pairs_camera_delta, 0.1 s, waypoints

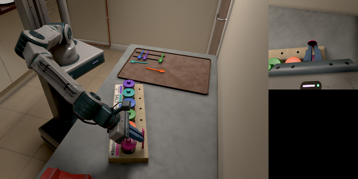R 21 168 719, 72 53 44, 1 63 -78, 6. Base. Camera 679, -1 -77 -63

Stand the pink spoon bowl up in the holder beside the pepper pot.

position x=+0 y=+9 z=+7 rotation rx=+0.1 ry=-0.6 rz=+0.7 grip=-6 | base forward=+0 left=+0 turn_left=+0.0
